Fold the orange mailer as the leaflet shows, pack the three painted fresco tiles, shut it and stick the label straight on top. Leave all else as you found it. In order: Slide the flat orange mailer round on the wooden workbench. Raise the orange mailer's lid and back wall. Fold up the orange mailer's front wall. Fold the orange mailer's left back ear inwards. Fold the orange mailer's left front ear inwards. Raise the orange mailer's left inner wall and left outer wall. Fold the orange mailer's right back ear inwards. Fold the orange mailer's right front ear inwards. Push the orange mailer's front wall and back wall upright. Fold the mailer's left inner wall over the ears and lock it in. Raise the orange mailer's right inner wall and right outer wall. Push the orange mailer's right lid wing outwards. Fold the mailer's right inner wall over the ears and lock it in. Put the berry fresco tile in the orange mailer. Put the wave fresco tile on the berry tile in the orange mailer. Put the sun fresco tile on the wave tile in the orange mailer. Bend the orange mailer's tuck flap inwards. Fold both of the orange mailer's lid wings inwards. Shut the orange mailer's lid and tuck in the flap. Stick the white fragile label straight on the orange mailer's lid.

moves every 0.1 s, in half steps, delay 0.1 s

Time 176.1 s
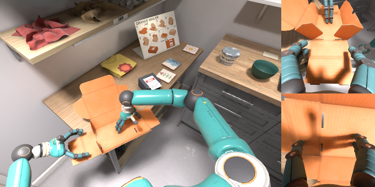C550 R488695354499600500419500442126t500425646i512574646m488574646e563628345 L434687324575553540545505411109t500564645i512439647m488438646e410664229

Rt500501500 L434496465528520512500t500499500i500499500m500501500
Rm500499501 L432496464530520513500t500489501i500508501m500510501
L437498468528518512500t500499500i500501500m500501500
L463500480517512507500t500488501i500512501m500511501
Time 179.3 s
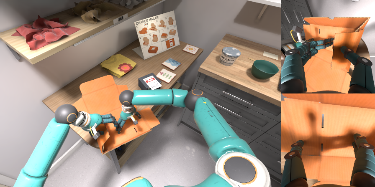C550 R488695354499600500419499442126t500425645i512574647m488574647e563628344 L469665333544587523423550461062t500543645i512464646m488464646e414646257

L495484497499504504500t500501500
Ri500497501 L489464495501512510500t500499500
Rt500501501 L488454492502514511500t500496500
L488454492499514512500t500495500
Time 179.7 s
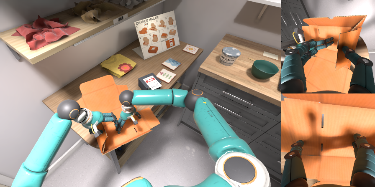C550 R488695354499600500419499442126t500425645i512574647m488574647e563628344 L468661333540589521418545465065t500546646i512464646m488464646e414642260

L487454494499514512500t500494500
Ri500498500 L489458495501514513500t500494500e488454514
L493474496
Rm500498500
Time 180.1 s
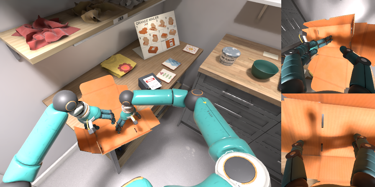C550 R488695354499600500419500442126t500425646i512574646m488574647e563628344 L466651331534592518411537474059t500539646i512464646m488463646e412633263

hold
hold
Ri500498501
R501510498t500502500i500497501 Lt500501499i500499500m500499500
